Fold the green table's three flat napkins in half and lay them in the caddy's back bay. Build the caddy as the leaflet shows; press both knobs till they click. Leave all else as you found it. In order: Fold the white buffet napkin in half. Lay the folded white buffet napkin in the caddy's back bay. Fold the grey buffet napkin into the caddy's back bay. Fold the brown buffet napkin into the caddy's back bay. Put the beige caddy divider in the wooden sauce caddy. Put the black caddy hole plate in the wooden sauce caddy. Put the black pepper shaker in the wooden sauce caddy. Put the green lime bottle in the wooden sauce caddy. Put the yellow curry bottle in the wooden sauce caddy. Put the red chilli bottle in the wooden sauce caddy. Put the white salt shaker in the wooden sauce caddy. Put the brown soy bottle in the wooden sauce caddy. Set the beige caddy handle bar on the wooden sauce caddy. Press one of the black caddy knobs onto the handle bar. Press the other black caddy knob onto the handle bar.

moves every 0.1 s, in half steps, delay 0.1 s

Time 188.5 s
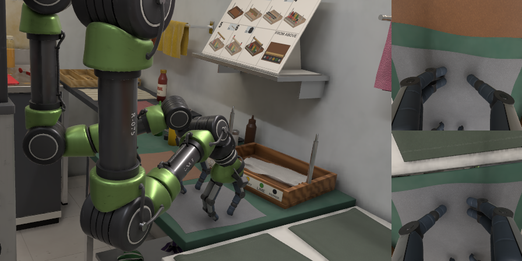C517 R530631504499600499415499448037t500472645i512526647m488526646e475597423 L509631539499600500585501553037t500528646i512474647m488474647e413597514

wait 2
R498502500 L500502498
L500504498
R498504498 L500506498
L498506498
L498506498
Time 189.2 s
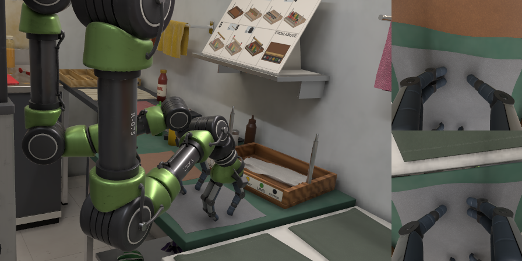C517 R530631504499600499415499448037t500472645i512526647m488526646e474597423 L509631539499600500585501553037t500527645i512474647m488474647e413597514

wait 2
R498504500
L498504498
Rt500504500i500496500m500496500 Lt500496500i500504500m500504500
Ri500495500 Li500505500m500505500
Rt500504500m500495500 Lt500495500
R498506498t500499500i500495500m500495500 Lt500501500i500505500m500505500
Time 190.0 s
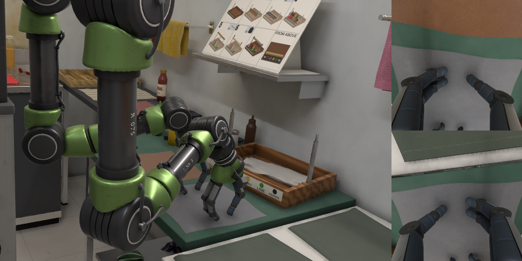C517 R530631505500600499414499448033t500473645i512524647m488523646e474597423 L509631539500600500585500553033t500526646i512475647m488477646e412597513

Rt500499500i500495500m500495500 Lt500501500i500505500m500505500
R498504498i500494500m500495500 Li500505500m500505500
Rm500495500 Li500506500m500505500
Ri500494499m500495500 Lm500505500
Ri500499499m500495500 Li500501500m500505500
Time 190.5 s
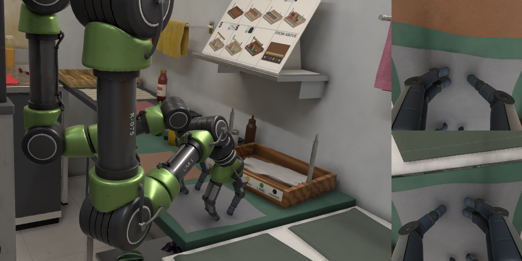C517 R530631504499600499414499448029t500472645i512521647m488516646e475597423 L509631539499600500585501553030t500528646i512479647m488484647e412597513

Rm500495500 Lm500505500
Ri500501500m500495500 Lm500505500
R498506498t500499500m500495500 Lm500505500
Rt500501500m500499499 Lm500505500
R500504500t500510498i500493498m500492497 Lm500505500
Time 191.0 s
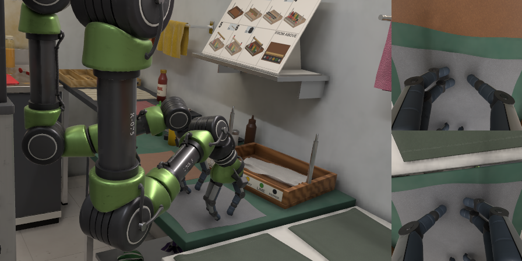C517 R530631504499600499415499448027t500472645i512520647m488512647e475597423 L509631539499600500585501553026t500528646i512478647m488491647e413597514

R500504500t500519494i500486495m500486494 Lm500505500
Rt500525491i500482493m500483492 Lm500505500
R498502498t500519492i500485495m500486494 Lm500506500
R498502498t500511496i500489497m500490497 Lt500495499i500505499m500505498
R500500500t500490507i500509506m500507506 L500500500t500485495i500512496m500511494
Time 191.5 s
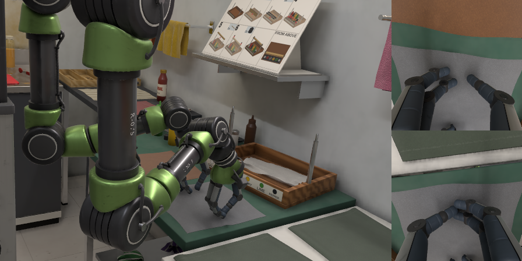C517 R530632504499600499415499448000t500493638i512503641m488499641e474597423 L509631539499600499585501553023t500527646i512479647m488495648e412597513

R500498500t500492507i500506506m500505505 L500500500t500477491i500518493m500518490
Rt500495505i500504505 Lt500478491i500517493m500517491
Rt500500502i500499502m500499502 L498496498i500512496
Rt500501501i500497501 Lt500489496m500512495
Rt500503501i500496501 Li500504500
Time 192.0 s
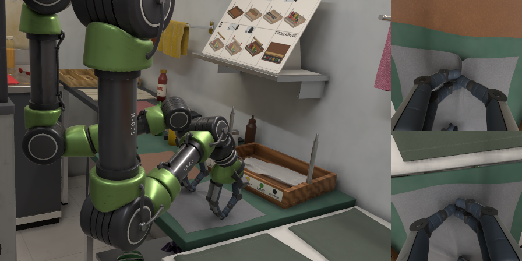C517 R530631504499600499415499448000t500489645i512506646m488501646e475597423 L509631539499600500585501553000t500509639i512499640m488505642e412597514

Ri500496500 Lt500490496i500504499
Rt500504500i500495500 Lt500489495i500505498
R500502498t500497500i500507499m500511500 Lt500488495i500505498
R501496496i500509499 L500498500m500512493
R503488493t500498500m500508500 L500496500
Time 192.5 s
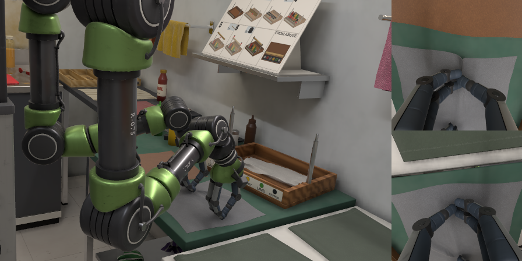C517 R530631504499600499415499448000t500491645i512506646m488505646e475597423 L509631539499600500585501553000t500508640i512500641m488506644e412597513

R501482494t500493500i500508500m500509500 L500494498t500488495i500505498
R499478494t500494500m500507500 L498492498
R499482496t500493500i500505500m500507500 L498492498i500506498
R500488498t500495500i500504500m500505500 L498492498t500488494
Rt500495500i500505500m500506500 L498492498i500506497
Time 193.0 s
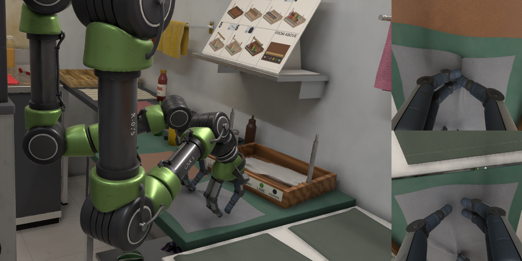C517 R530628503499600499415499448017t500482645i512517646m488516646e475597423 L509630539499600500585501553000t500507641i512500642m488505644e413597514

Rt500495500i500506500m500506500 L500492498i500506497
R498502498t500495500i500505500m500505500 L500492498
R498504498t500495500i500505500m500505500 L500492500
R498510498t500495500i500505500m500504500
R498512500t500497500m500503500 L498494500
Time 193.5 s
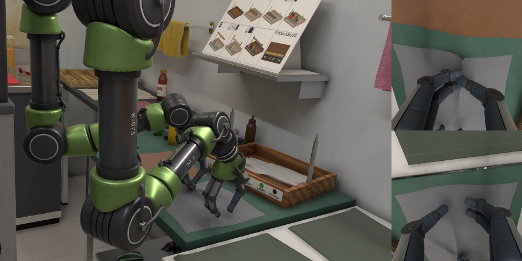C517 R530628503499600499415499448032t500475645i512524646m488524646e475597423 L509629539499600500585501553000t500507641i512501642m488505644e413597514

R498514500
R500514500 L498496498
R500512498
R500508498
hold
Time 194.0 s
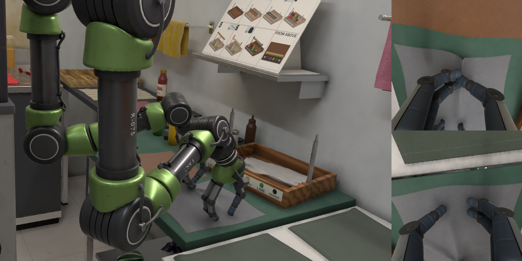C517 R531631504499600499415499448037t500473645i512527646m488526647e474597423 L509628539499600500585501553000t500507641i512501642m488505644e413597514

hold
R498494498
R500486500502498500500
R505482503
R511482506
R514492507
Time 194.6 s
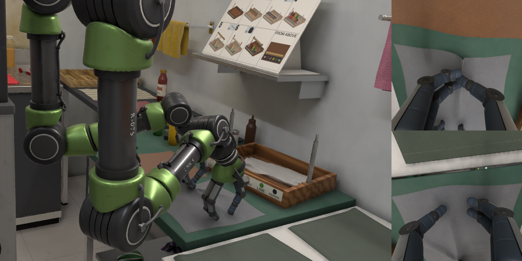C517 R531630504499600500415499448037t500473645i512527646m488526647e474597423 L509628539499600500585501553000t500507641i512501642m488505644e413597514

R514502509
R509510506
R505512505
R502512502
R500508500
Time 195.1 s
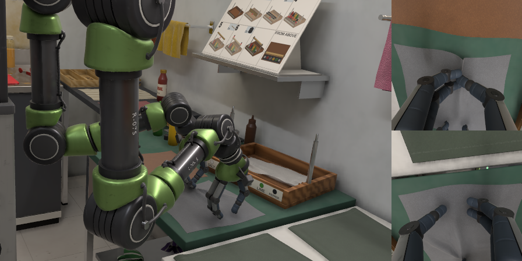C517 R533630505499600500415499447037t500473645i512527646m488526647e476597425 L509628539499600500585501553000t500507641i512501642m488505644e413597514

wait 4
R498502498
R498504498
hold
hold
hold
R498506498498500500500
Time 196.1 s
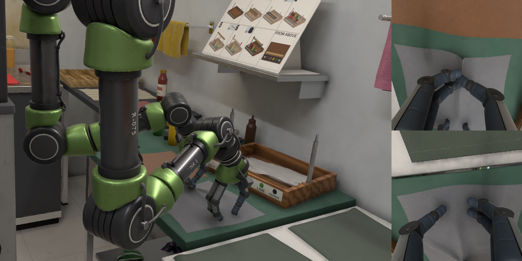C517 R533631505500600500415500447037t500473645i512527646m488526646e475597424 L509628539499600500585501553000t500507641i512501642m488505644e413597514

hold
hold
R498504498
Rt500504500i500496500m500496500
hold
Ri500496500m500495500
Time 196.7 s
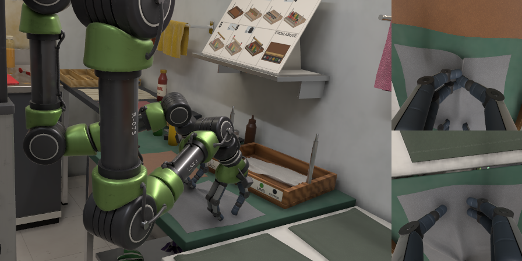C517 R533631505500600500415500447035t500473645i512525646m488526647e476597425 L509628539499600500585501553000t500507641i512501642m488505644e413597514

R498506498t500499500i500496500m500495500
Rt500499500i500496500m500495500
Ri500496500
R498504498i500496500m500495500
Ri500496500m500495500
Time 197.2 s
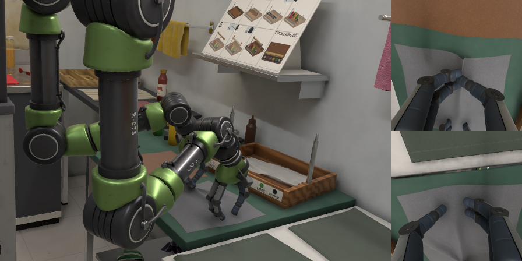C517 R533631505500600500415500447031t500472645i512519646m488522647e476597425 L509628539499600500585501553000t500507641i512501642m488505644e413597514

Ri500496500m500499500
Ri500496500 L500498500
Ri500496500
Ri500496500
Ri500496500
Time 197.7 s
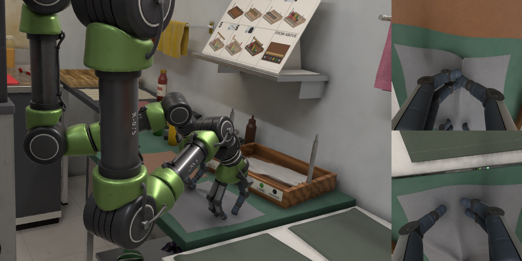C517 R533631505499600500415499447029t500472645i512514646m488522647e476597425 L509628539499600500585501553000t500507641i512501642m488505644e413597514

Ri500496500
Ri500496500
Ri500496500m500499500
Ri500496500
Ri500495500
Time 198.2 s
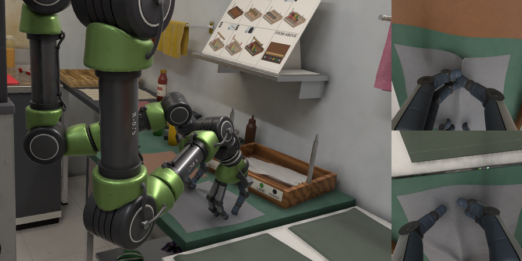C517 R533631505499600500415499447026t500472645i512508646m488522647e476597425 L509628539499600500585501553000t500507641i512501642m488505644e413597514

Ri500495500
Ri500495500
Ri500495500
Rt500507498i500496497m500494498
R500506498t500517495i500490494m500486496
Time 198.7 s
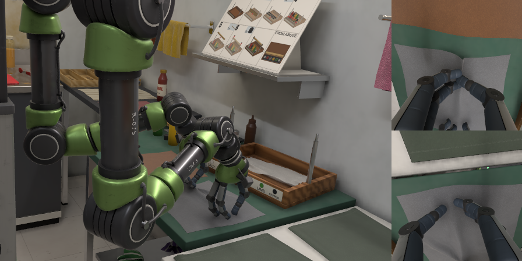C517 R533631505499600500415499447023t500472645i512503647m488522647e476597425 L509628539499600500585501553000t500507641i512501642m488505644e413597514

R500504500t500524491i500484491m500480493
Rt500519492i500486493m500482494
Rt500513495i500488495m500488496
R498502498t500511496i500487494
Rt500511496m500495499
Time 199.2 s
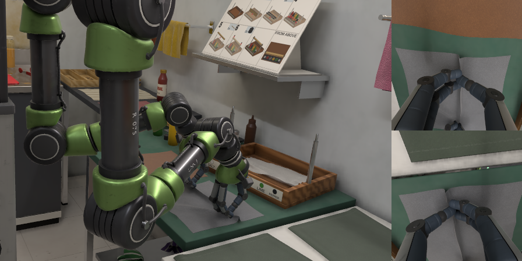C517 R533632506499600499415499447000t500490640i512495643m488502640e476597425 L509628539499600500585501553000t500507641i512501642m488505644e413597514

Rt500511495
Rt500512495m500495499
hold
Rt500512495m500495498
hold
R498502498t500512495
R497494496 L500494500500498500500
R495482497500498500500t500513494 L502488500
R495466497502496500500m500494497 L504478501500496498500
R496450499502494500500 L507470503502496498500
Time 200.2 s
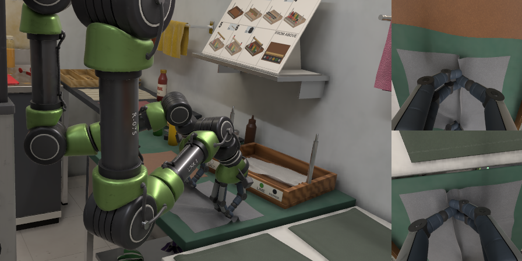C517 R533631505499600499415499447000t500492641i512495644m488500641e476597425 L509627539499600499585501553000t500507641i512501642m488505644e414597514

R498442498502494498500 L507462503501496496500
R500440500504496497500 L507456505503496495500
R502444502505498495500 L505454503505498493500t500504505i500496505m500495503
R502460502t500495505i500505503m500505505 L503464504i500495505m500491503
R500476502i500509503 Lt500502503
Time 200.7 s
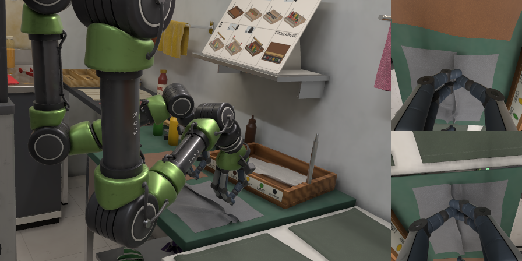C517 R533621505501600501417501445000t500493641i512495644m488500641e476597426 L510621540502600501583498555000t500508642i512500643m488504645e416597514

R498490500500500498500t500497504m500503504 L500490500t500497501
Rt500502502 Lt500495500
Rt500504500 Lt500495500
Rt500505500 Lt500493496i500506497m500506497
Rt500507497i500496498m500495498 Lt500489494i500510495m500510495
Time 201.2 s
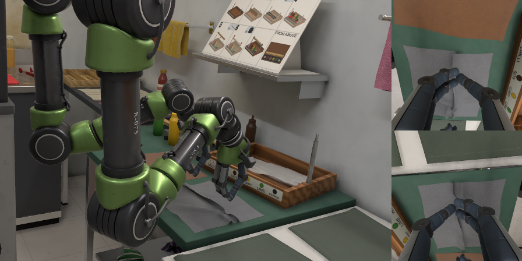C517 R533618506502600502417503445000t500491646i512504647m488504646e477597427 L511618541503600502583496555000t500507646i512496647m488496647e416597514

Rt500514492i500489494m500488494 Lt500487492i500512494m500511494
Rt500521487i500483490m500483491 Lt500490495i500508496m500508496
Ri500484491 Lt500494497i500505497m500505497
R500502498t500512493i500491495m500491495 L500502498t500498499i500502499m500501499
R501506496498500502500t500498500i500504500m500504500 L499506494498500502500t500504501i500495500m500495500
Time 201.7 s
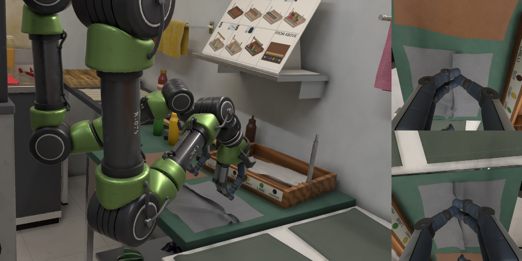C517 R533618506502600502417503445000t500497643i512501645m488501645e477597427 L511618540503600502583496555000t500504644i512498645m488498646e416597514

R502510491t500487503i500515502m500515502 L498510492t500512502i500487501m500487501
R504514489498498502500t500490503i500511502m500511502 L498514490497498505500t500507501i500491501m500491501
R504518489498498502500t500485502i500515502m500515502 L498518490t500511501i500487501m500488501
R502520491496498503500t500494501i500506501m500506501 L498520490497498505500t500505500i500495500m500495500
R502520491t500491500i500509500m500509500 L498520490t500509500i500491500m500491500
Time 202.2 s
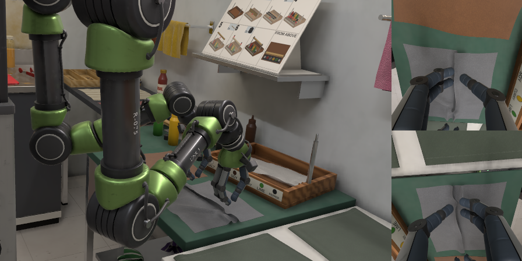C517 R534621504501600501417501444015t500483645i512515647m488515647e476597426 L511621539501600500583499556014t500516645i512485646m488485646e417597514

R503520493498498502500t500497500i500504500m500504500 L498520492498498502500t500504500i500495500m500495500
R503520493t500494500i500506500m500506500 L499522494498498502500t500506500i500493500m500493500
R501522496500500502500 L499522496t500505500m500495500
R499522496t500496500i500504500m500504500 L499522496i500496500m500496500
R498522498t500497500i500504500m500504500 L500522498t500504500i500497500m500496500
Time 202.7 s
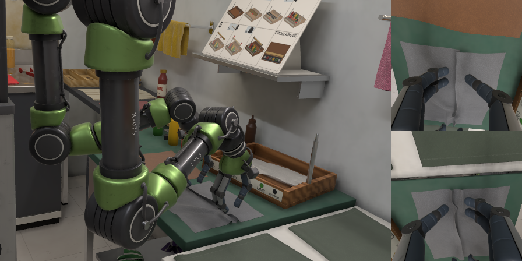C517 R535625503499600500418499443030t500476646i512523647m488523647e476597425 L511625538499600499582501557031t500525645i512477646m488477646e416597514

R498522498500500500500 L500522498t500502500
R498520500 L498520498
R498520500 L498518498i500499500
R498516500t500499500 L498516498
R500514498 L498514498
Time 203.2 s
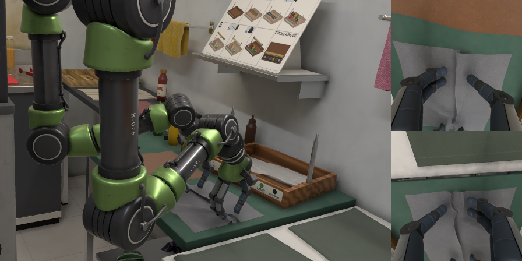C517 R535629503499600500417499444036t500473646i512526647m488526647e475597424 L511629538499600499582501557036t500527645i512474646m488474646e415597514

hold
L500506500
R498502498 L500502500
hold
hold
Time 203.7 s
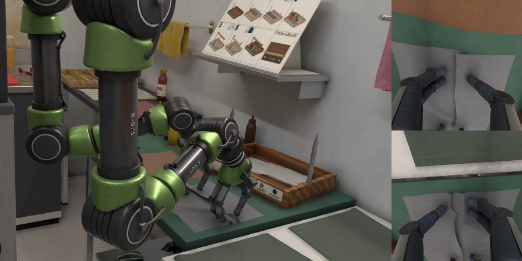C517 R535631503499600500417499444037t500472646i512526647m488526647e475597424 L511631538499600499582501557036t500527645i512474646m488474646e415597514

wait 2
R500502498 L498502498
R500506498 L498506498
R500510498 L498508498
R498510500 L498510498
R498512500 L498510498t500501500
R500510500
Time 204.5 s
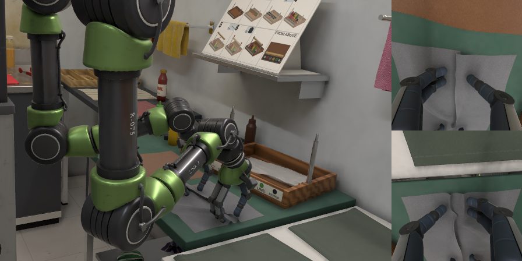C517 R535631503499600500417499444037t500472646i512526647m488526647e475597423 L511631538500600499582501557036t500527645i512474646m488474646e414597514

R500508500m500500499 L500508500i500499501
Rt500505500i500495500m500495500 L500506500t500496501i500504501m500504501
Lt500491501m500509501
R498506498t500505500i500499500 Lt500496500m500505500
Rt500506500m500495500 Lt500494499i500506499m500501499
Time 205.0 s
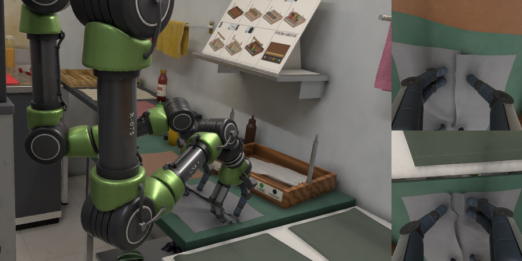C517 R535631503499600500417499444034t500473646i512527647m488523647e475597424 L511631538499600499582501557035t500526646i512475647m488474647e415597514

Rt500506500m500495500 Lt500497499i500502499m500503499
L498506498t500488496i500508497m500511497
Rt500503499i500498500m500499500 L498506498t500480492i500516495m500517495
Rt500513496i500490498m500492497 Lt500477490i500518494m500521494
Rt500521491i500483495m500485494 Li500514495m500516495
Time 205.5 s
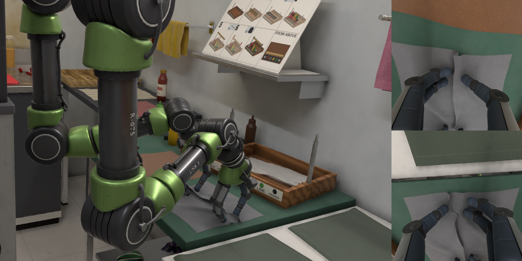C517 R535631503500600500417500444029t500476646i512527647m488519647e475597423 L511632538499600499582501557013t500513642i512484644m488481645e414597514

Rt500523490i500480494m500483493 L500502500t500494499i500507499m500507499
R500504500t500514494m500488496 L500504498t500500502i500503500m500502500
R500502500t500504499i500494499m500494499 L498506498t500502503i500500501m500500501
R500504498t500500501i500500501m500497500 L498508498t500504503i500500501m500499501
Rt500498503i500502502m500499501 Lt500505503i500498502m500498502
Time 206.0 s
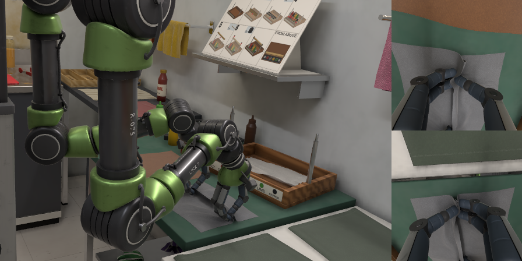C517 R535632503499600500417499444000t500494640i512511642m488507643e475597423 L511632538499600499582501557000t500505640i512491643m488490643e414597514

R500506498t500496503i500503502m500501501 Li500497502m500496502
Rt500496503i500504502m500502502 Lt500505503i500496503
Rt500496502 L500506500t500505503m500495503
Rt500495502i500505502 Lt500506503
Rt500495502m500503502
Ri500505502
Rt500495502
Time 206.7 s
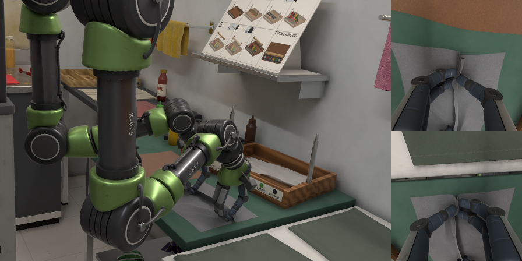C517 R535632503499600500418500443002t500491643i512512644m488507644e475597423 L511632538499600499582501557000t500508643i512491644m488490644e414597514

L498506498i500496502
Rt500497502i500503502m500502502 Lt500502501i500498501m500498501
Rt500505498i500498500m500496499 Lt500495498i500504499m500503499
R500506498t500513494i500492497m500490496 Lt500487494i500510496m500510496
Rt500517491i500488495m500486494 Lt500483490i500514494m500513494
L500506500t500485492m500513495
Ri500489496
R500506500 L500506500
hold
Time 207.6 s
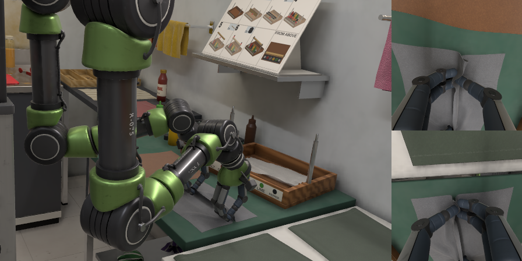C517 R534632503499600500417499444000t500495641i512509643m488506644e475597423 L511632538499600499582501557000t500505642i512492644m488493644e414597514

Rm500486495 Lt500485492
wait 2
Rt500514492m500486494
R502504500 L500504500
R502496500 L500496500
R502484500 L500484500
R500468502i500490496 L502466502
R500452502500500498500i500490496 L500450502502500498500
R498442502501498496500 L500442500504500497500
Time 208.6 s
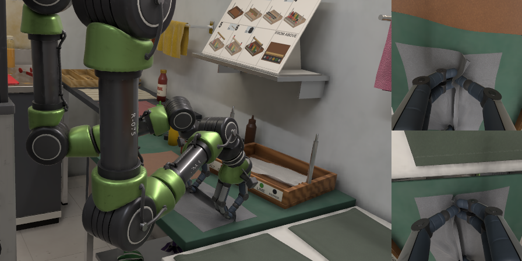C517 R535630504499600500417499444000t500495641i512508643m488506644e475597424 L511629538499600499582501557000t500505642i512493644m488493644e415597514

R499438504503498493500 L500440500505500495500
R499440506505500493500 L503440504507500493500
R504440507506500491500 L503440505506500491500
R506440509508500488500 L505440507508500488500
R506442511509498486500 L506440509509498486500
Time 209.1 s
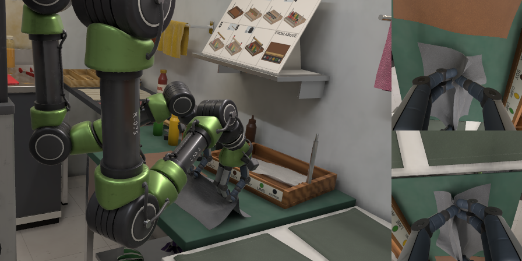C517 R535618505504600502418504443000t500495641i512508643m488506644e476597426 L512618539504600503582496557000t500505642i512493644m488493644e417597514

R504442511511498484500t500515492 L506442509511498485500
R505442513511498484500 L506442509511498484500
R507442513511498484500 L506442509511498484500
R507442515511498485500i500490496 L506442511511498484500
R509442515511498484500 L509444513511498484500
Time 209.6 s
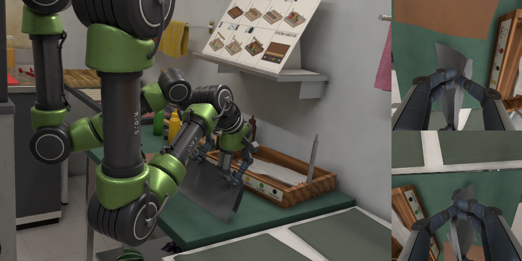C517 R537607507514599509420516443000t500495641i512508643m488506644e477597427 L513607541514599509581484557000t500505642i512493644m488493644e417597514

R509442516513500483500 L509444513513500483500
R509444516513500483500 L509444513513500483500
R510446518513500483500 L509446513513500483500
R507452517511498484500 L509450513511498485500
R507458515511498485500 L508458511511498485500
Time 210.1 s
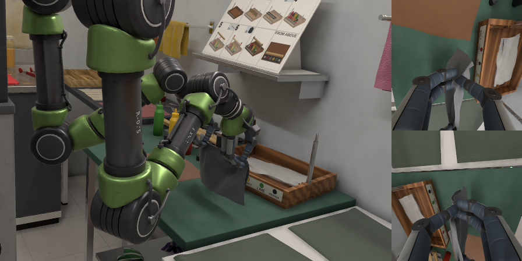C517 R539596511524596517422530444000t500495641i512508643m488506644e478596429 L516596544524595517578470555000t500505642i512493644m488493644e418597514

R506468511508498488500 L506468509508498488500
R504476507507500493500 L505476507506500491500
hold
R500492502502500498500 L500492502
hold
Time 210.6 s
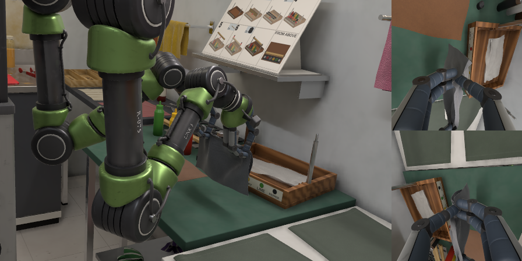C517 R541591513530593521425537445000t500495641i512508643m488506644e478596430 L517591546530593522575463554000t500505642i512493644m488494644e418597514

hold
hold
hold
hold
hold
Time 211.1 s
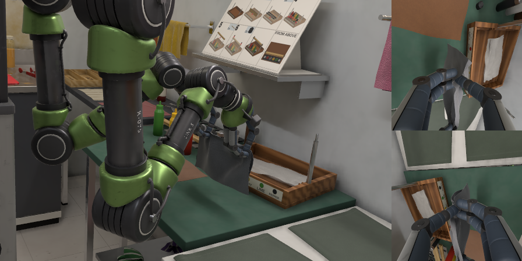C517 R541591513530593521425537445000t500495641i512508643m488506644e478596430 L517591546530593522575463554000t500505642i512493644m488494644e418597514

R502496510502498498500 L501496506504498499500
R506492521503496493500 L503494516507494496500
R514488540504492487500 L510488531511492496500
R521486555505490483500 L517486544515490493500
R529486564505490483500 L522484551517490493500
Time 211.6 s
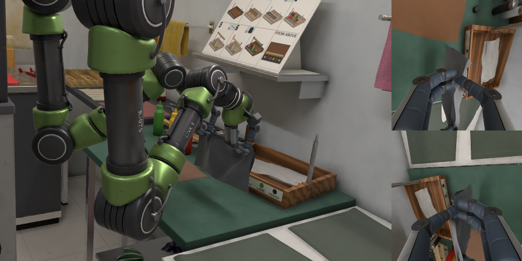C517 R542590517533591523428541444000t500495641i512508643m488506644e479596431 L518590548531591526573460555000t500505642i512493644m488494644e419597514

R534486567504490481500m500486493 L527486556519490492500
R538486566504490481500 L531488555519492492500
R539488564504492481500 L533490555519492494500
R543492561505492483500 L537492554517494495500
R547494560505494483500 L542494555515496495500
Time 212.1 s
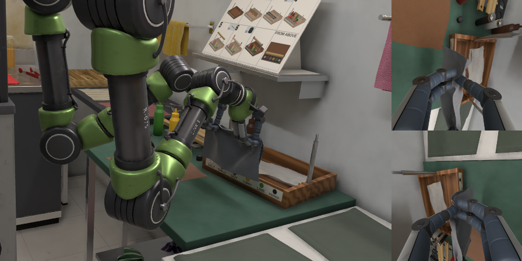C517 R549587530542586528437550441000t500495641i512508643m488506644e482595438 L524588559533586538568450554000t500505642i512493644m488494644e423596515

R552498557503494485500 L547498554515498495500
R554500557503494485500 L551500553515502495500i500513495
R555504552503496485500 L555502552515502495500
R557504550504496487500 L557504552513504495500
R557506550502496489500 L557506550511504496500t500484491
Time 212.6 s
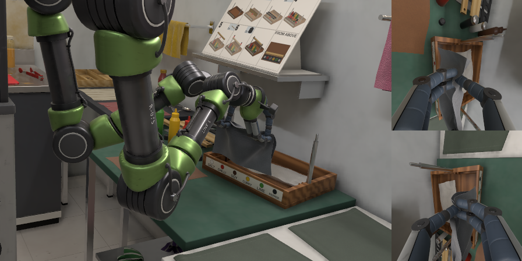C517 R560587541550581531444557439000t500495641i512508643m488506644e486593445 L534587570535581546566443549000t500505642i512493644m488494644e429596517

R557508550500496492500 L557508552508504498500i500513494m500512495
R557512552500498492500 L557512550506504499500
R557514552501498494500 L557514552506504501500
R557516552501498494500 L555518550
R555516550499498496500 L555518550i500514494
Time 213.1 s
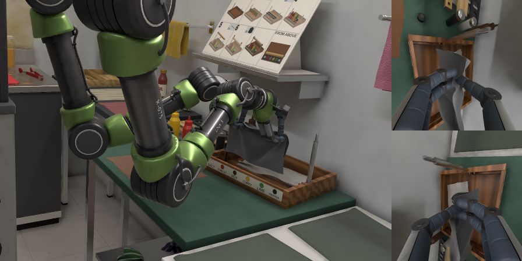C517 R572590551553578532449560439000t500495641i512508643m488506644e492589453 L546590580537579550567440544000t500505642i512493644m488494644e438594521

R555516550 L555516552
R555516550 L557516552
R557514552 L557514552
R557512550 L557512552
R559512549 L557512550
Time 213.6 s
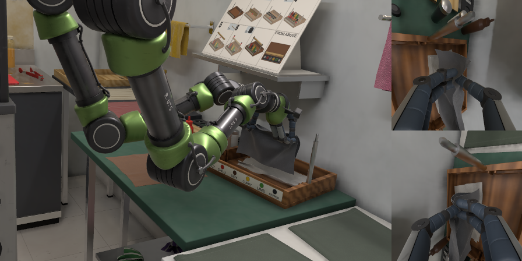C517 R583593562554578531450560438000t500495641i512508643m488506644e498584461 L557593591537578550567440543000t500505642i512493644m488494644e447590526

R557512550 L557512552
R557512552 L557512552
R555512550 L555512550
R552510547 L550512547
R545510540 L545510540
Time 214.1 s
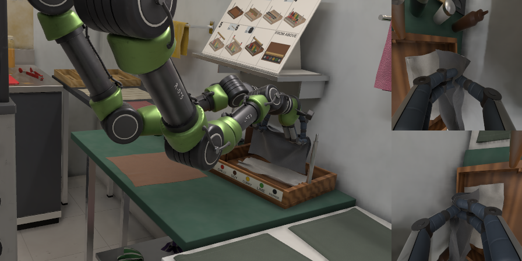C517 R594596572554578531450560438000t500495641i512508643m488506644e506575471 L568596601537578550567440543000t500505642i512493644m488494644e457585532

R534506530 L535506532
R525504522 L525504522
hold
L505498505502500500500
R502498500
